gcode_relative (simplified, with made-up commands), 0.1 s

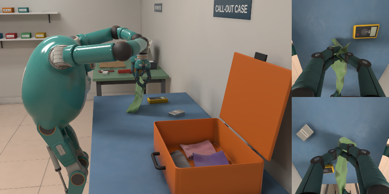R 456 -119 989, 0 -1 -100, -100 -1 0, 0, tips 0 -7 146, 12 6 146, -12 5 147. L 452 92 989, 1 0 -100, 100 2 1, 0, tips 0 8 145, 12 -5 146, -12 -5 147. Base. Camera 241 -1903 1419, 12 95 -27, 99 -13 -1

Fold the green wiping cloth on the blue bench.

T1 G91 G1 X-7.1 Y0.3 Z11.5
T2 G91 G1 X-5.9 Y2.1 Z11.3
